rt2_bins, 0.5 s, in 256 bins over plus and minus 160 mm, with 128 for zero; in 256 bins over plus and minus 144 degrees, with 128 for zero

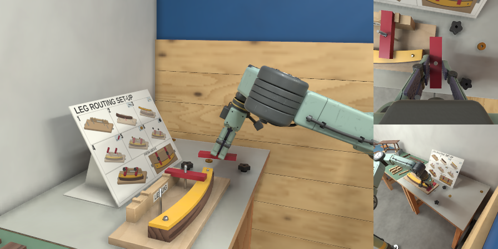R 630 -245 104, 37 -6 -93, -16 -99 0, 27. Base. Camera 655 761 424, 8 -97 -23, -100 -9 2

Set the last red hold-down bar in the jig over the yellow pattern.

0 169 212 153 128 128 126 217 128 128 128
